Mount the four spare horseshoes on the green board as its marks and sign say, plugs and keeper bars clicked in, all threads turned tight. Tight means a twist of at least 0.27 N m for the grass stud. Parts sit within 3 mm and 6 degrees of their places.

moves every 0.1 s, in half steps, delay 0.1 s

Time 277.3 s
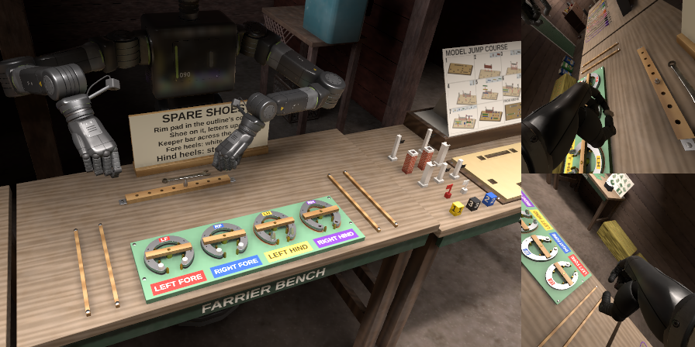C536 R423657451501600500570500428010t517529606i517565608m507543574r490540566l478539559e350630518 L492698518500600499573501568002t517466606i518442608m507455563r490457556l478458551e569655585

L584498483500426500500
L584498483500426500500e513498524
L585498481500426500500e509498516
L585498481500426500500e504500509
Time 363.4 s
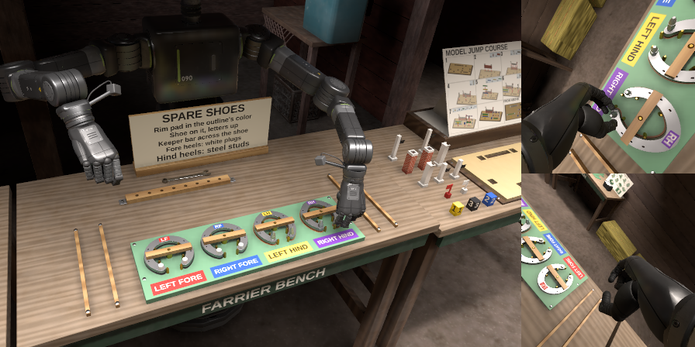C536 R426657444501600500570500428010t517529606i517565608m507543574r490540566l478539559e353630511 L577717495495593537488463592018t516470624i524437625m506437625r490460566l478461560e571656577

L506498508500376500500e501500502
L504498507500376500500e496498493
L504498509500376500500
L500498510500376500500
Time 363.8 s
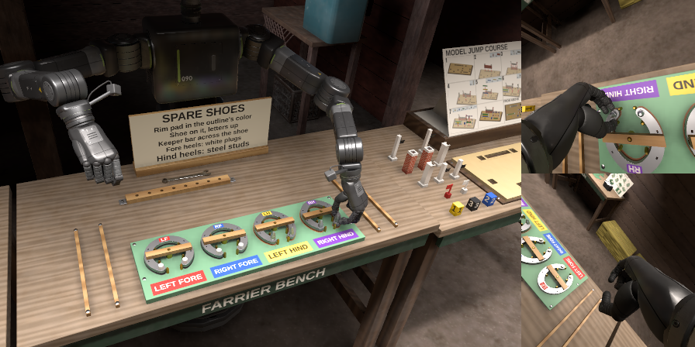C536 R426657444501600500570500428010t517529606i517565608m507543574r490540566l478539559e353631511 L577717496469593521423462551018t516470624i524437625m506437625r490460566l478461560e571657578

L500500510500376500500
L500498510500376500500e478506472
L496498509500376500500
L496496509500376500500
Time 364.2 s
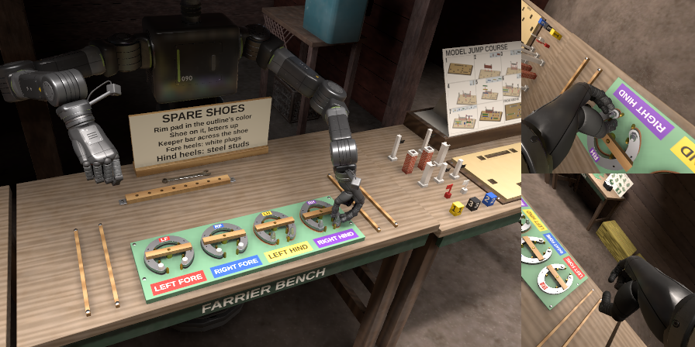C536 R426657444501600500570500428010t517529606i517565608m507543574r490540566l478539559e353630511 L577717496464593490411462475018t516470624i524437625m506437625r490460566l478461560e568659575

L494500509500376500500
L492504506500378500500
L493508504500384500500e468502468
L495508505502424500500
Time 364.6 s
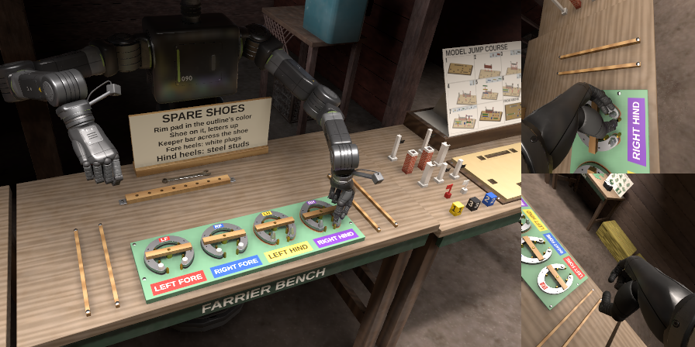C536 R426657444501600500570500428010t517529606i517565608m507543574r490540566l478539559e353631511 L576718496484593466460462417018t516470624i524437625m506437625r490460566l478461560e562661569

L499502504500468500500
Lm500498501
hold
Lm500497502
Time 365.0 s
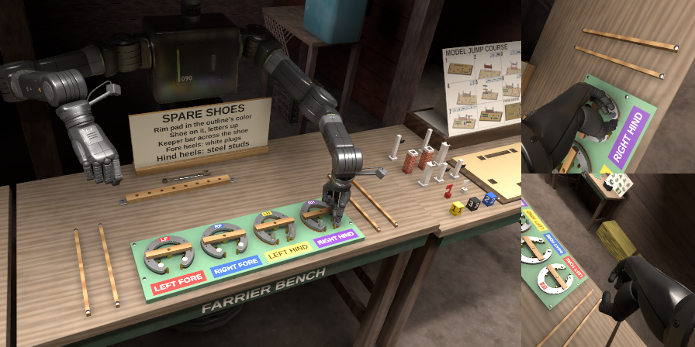C536 R426657444501600500570500428010t517529606i517565608m507543574r490540566l478539559e353630511 L576718496497593463491463408017t516470624i524437625m506439624r490460566l478461560e559661566

Lt499495500i500505500m500503501
L500502502500502502500
Lt500495500i500505500m500504500
L502500500498504501500t500499500i500505500m500505500
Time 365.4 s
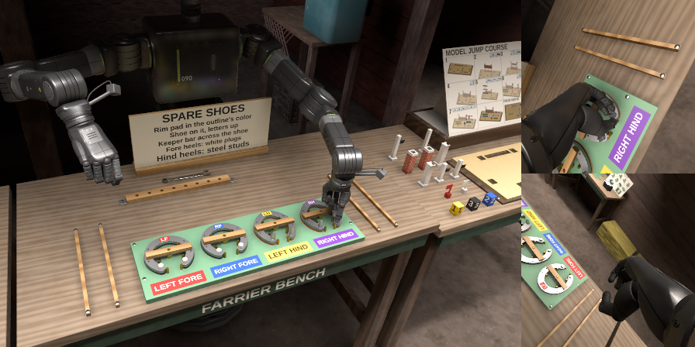C536 R426657444501600500570500428010t517529606i517565608m507543574r490540566l478539559e353630511 L576719497496593463490463408010t515466625i524441625m506442625r490460566l478461560e559661566

L501498502498506500500i499500500m500504500
L501498502498508500500t500498499i499502499m500499500
L501498502500514500500t501491498i499503499m500501499r500500499l500500499
L503498503500522500500t501486496i499506498m500503498r500500497l501500497
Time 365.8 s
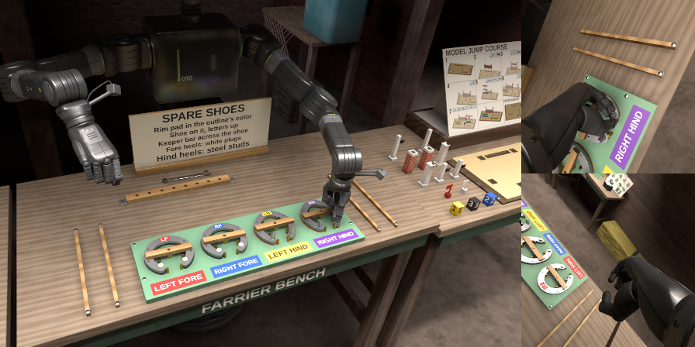C536 R426657444501600500570500428010t517529606i517565608m507543574r490540566l478539559e353630511 L576719496494593463486462408009t515466625i523442625m506444625r490460566l478461560e560661567

L505498503500548500500t501486496i499507498m500505498
L508500502498582500500r500500497l501499497
L508500500498610500500t501489497i499506498r500500497l501500497
L509498498498620500500m499504498r500500497l500500498
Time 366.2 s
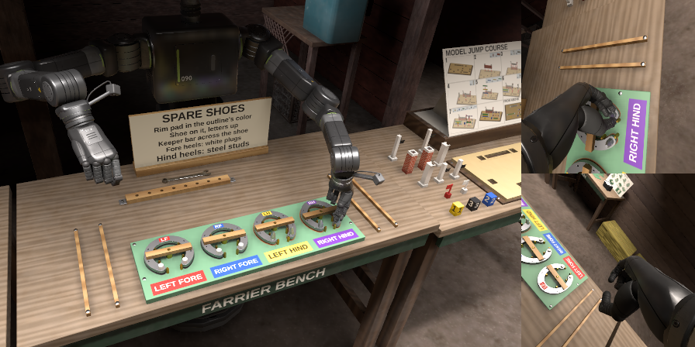C536 R425657444501600500570500428010t517529606i517565608m507543574r490540566l478539559e353630511 L576719496480593468451462422007t515465625i524442626m507444625r490460562l479460556e562661569

L507498496500624500500r500500497l500500498e529486527
L505500495500624500500r500499497l500500498
L501498494498624500500
L499498494498622500500m500502499r500499498l500499498
